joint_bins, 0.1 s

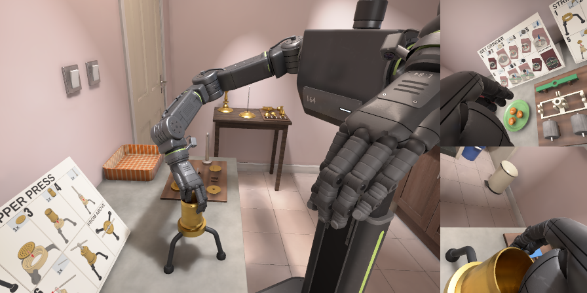R joints 64 35 -86 84 105 -59 -69, 476 -72 179, 0 0 -100, -27 96 0, 60, tips 11 2 104, 20 76 105, 4 75 105, -8 33 48, -18 34 44. L joints 145 85 -129 124 80 -72 41, 453 344 463, 0 0 -100, -100 0 0, 81, tips 13 10 103, 18 -89 104, 3 -90 105, -11 -90 102, -24 -88 86. Torso joints 887. Base. Camera 669 479 599, -40 -82 -40, -91 42 4

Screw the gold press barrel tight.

128 128 128 128 128 128 128 208 128 128 128 128 128 128 128 128 128 128 128 128 127 128 130 128 128 128 128 128 128 128 255 128 128 128 128 128 128 128 128 128 128 128 128 128 128 128 128 128 128 128
